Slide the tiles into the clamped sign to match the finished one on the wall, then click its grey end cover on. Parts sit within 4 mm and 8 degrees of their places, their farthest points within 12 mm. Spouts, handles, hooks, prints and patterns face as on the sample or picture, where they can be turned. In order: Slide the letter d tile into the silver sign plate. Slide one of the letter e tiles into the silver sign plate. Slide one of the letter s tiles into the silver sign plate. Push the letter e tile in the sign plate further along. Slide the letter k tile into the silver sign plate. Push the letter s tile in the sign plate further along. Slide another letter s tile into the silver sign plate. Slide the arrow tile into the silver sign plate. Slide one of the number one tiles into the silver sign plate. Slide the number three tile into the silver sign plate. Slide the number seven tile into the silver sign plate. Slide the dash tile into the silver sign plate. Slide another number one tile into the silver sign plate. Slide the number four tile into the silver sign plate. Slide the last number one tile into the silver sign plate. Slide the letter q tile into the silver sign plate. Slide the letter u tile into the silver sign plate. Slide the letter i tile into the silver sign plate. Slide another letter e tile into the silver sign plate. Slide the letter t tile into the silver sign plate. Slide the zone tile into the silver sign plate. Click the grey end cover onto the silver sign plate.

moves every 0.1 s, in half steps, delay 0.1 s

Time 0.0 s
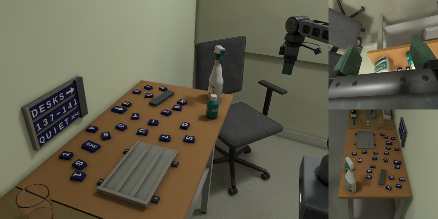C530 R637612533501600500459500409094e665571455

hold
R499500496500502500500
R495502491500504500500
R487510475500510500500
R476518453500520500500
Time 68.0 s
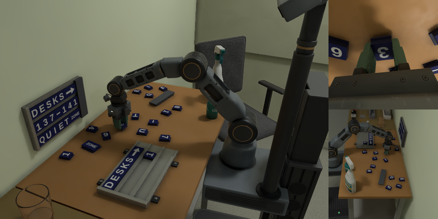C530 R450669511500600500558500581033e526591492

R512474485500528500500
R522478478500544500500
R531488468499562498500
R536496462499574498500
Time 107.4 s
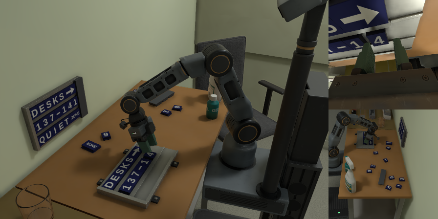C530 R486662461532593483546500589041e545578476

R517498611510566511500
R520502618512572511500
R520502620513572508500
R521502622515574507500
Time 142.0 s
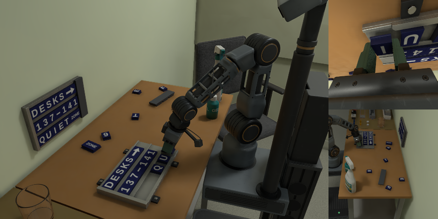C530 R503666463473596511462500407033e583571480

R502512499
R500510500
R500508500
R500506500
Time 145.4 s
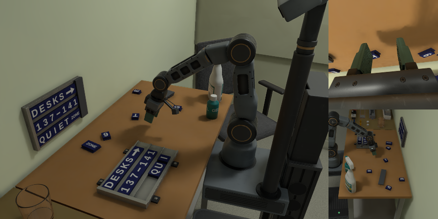C530 R483661515472596510463499407048e567572482

R469502625
R471502624
R470502622
R468500623
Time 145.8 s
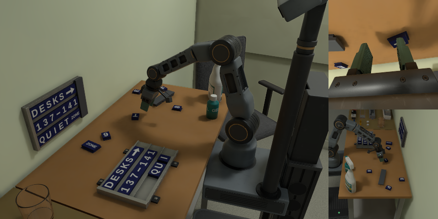C530 R477661542472596510463499407048e555575493

R468502623
R470502622
R470502620
R470502620502498499500
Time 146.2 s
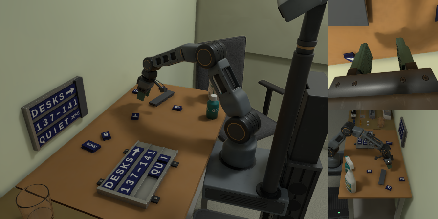C530 R471661568473596510463499407048e544584508

R470504620
R470504616
R473508600
R479512581
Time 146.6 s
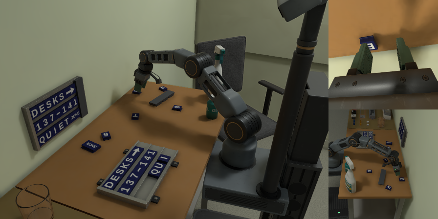C530 R464661594473596510464500407048e535602524

R486516551
R491516524
R496510508
R499506503
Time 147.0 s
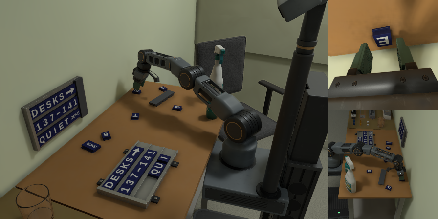C530 R462664603473596510464500407048e530620534

hold
hold
hold
R497506499
R494512500
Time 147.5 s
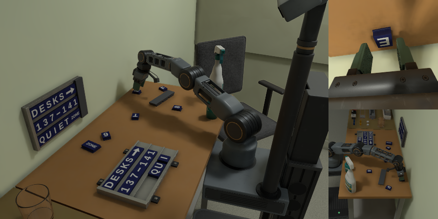C530 R462664604473596511464500407048e530620534

R490524501500498500500
R488530502501498502476
R490524501
R496512501
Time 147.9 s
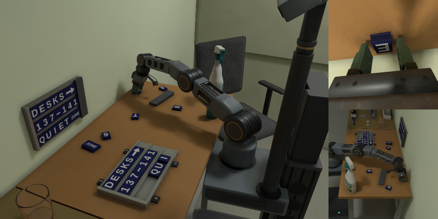C530 R460669604472595511465500406048e529623535

R498504501
hold
R500500500
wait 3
R500488500
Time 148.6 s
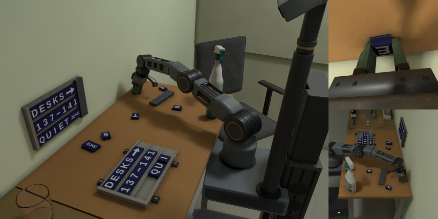C530 R459670604472595511465500406033e529624535

R501476497
R502470493
R504468486
R510474467
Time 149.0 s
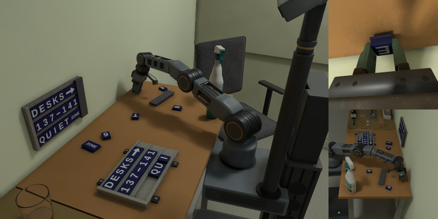C530 R459666603472595511465500406033e529623534

R515478446
R523484426
R529494407
R534500391
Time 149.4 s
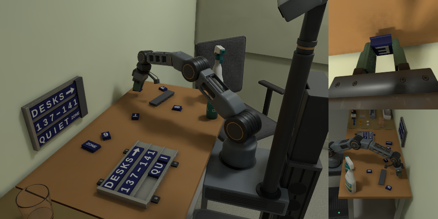C530 R463662593471595511465500406033e534604526

R538500383
R539502379497502497500
R540502376
R540502376
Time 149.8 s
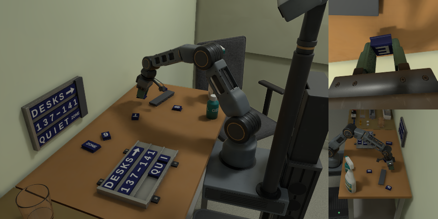C530 R470661568472595511464500407033e543585509

R540500376
R538500377
R538502377
R538502377
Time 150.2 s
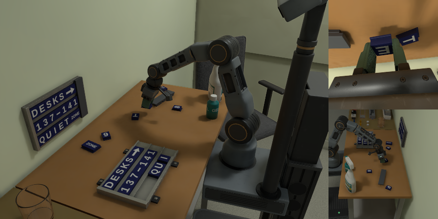C530 R479661541472595511464500407033e555575493

R540500376
R539500374
R537500375497502499500
R537502375
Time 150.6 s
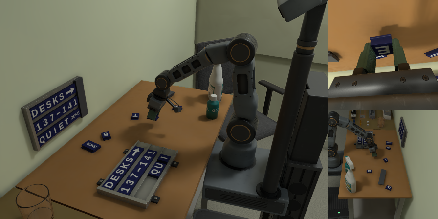C530 R487661514472595511464500407033e569571482

R539502374
R539500374
R538500377
R536504384
